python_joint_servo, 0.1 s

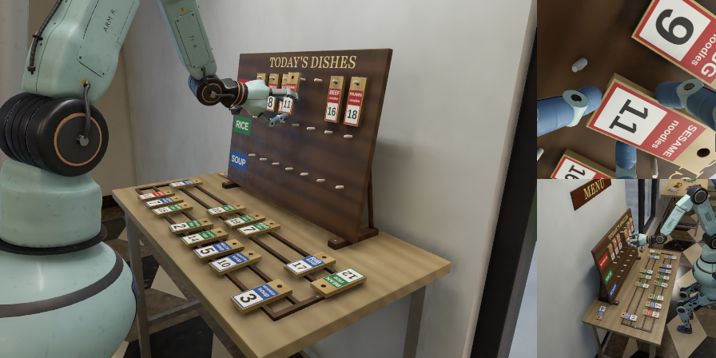R joints -29 15 125 37 -52 -23, 564 184 1094, 97 0 -23, 23 0 97, 48, tips 0 -29 145, 29 16 146, -29 16 146. Torso joints 253. Base. Camera -85 -668 1201, 54 79 -29, 82 -57 1
arm.servo_j([-0.499, 0.266, 2.185, 0.649, -0.910, -0.399])
arm.gripper.move(0.048)
arm.move_thumb(0.000, -0.029, 0.145)
arm.move_index(0.029, 0.016, 0.146)
arm.move_middle(-0.029, 0.016, 0.146)
torso.move(0.253)
base.move(0.000, 0.000, 0.000)

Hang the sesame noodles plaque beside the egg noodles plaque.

arm.servo_j([-0.495, 0.271, 2.178, 0.645, -0.906, -0.398])
arm.gripper.move(0.033)
arm.move_thumb(0.000, -0.019, 0.142)
arm.move_index(0.009, 0.010, 0.139)
arm.move_middle(-0.009, 0.009, 0.139)
